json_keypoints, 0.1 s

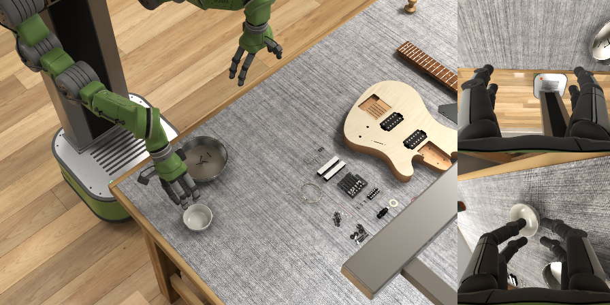R 710 -149 63, 51 0 -86, -86 0 -51, 23, tips 18 -19 147, 18 19 147, -18 19 146, -18 -20 147. L 570 238 193, 0 0 -100, 0 -100 0, 126, tips 18 74 147, 18 -74 147, -18 -74 147, -18 74 147. Camera 1434 -592 1523, -43 36 -83, 66 75 -2
{"right": {"points": [649.3, -149.3, 166.1, 728.3, -149.2, 73.3, 691.6, -149.1, 51.8], "thumb": [18.4, -19.3, 146.8], "index": [18.4, 19.2, 146.8], "middle": [-18.4, 18.7, 146.4], "ring": [-18.4, -19.5, 146.8]}, "left": {"points": [569.4, 237.7, 312.7, 569.6, 164.7, 192.7, 569.7, 310.8, 192.8], "thumb": [18.4, 74.0, 146.6], "index": [18.4, -74.1, 146.5], "middle": [-18.4, -74.1, 146.5], "ring": [-18.4, 74.1, 146.5]}}

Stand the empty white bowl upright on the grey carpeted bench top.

{"right": {"points": [639.0, -148.9, 204.5, 721.2, -148.8, 113.5, 677.3, -148.6, 88.0], "thumb": [18.4, -21.3, 146.8], "index": [18.4, 21.3, 146.9], "middle": [-18.4, 21.6, 146.4], "ring": [-18.4, -21.5, 146.8]}, "left": {"points": [569.4, 237.8, 312.6, 569.8, 164.8, 192.6, 569.9, 310.9, 192.7]}}
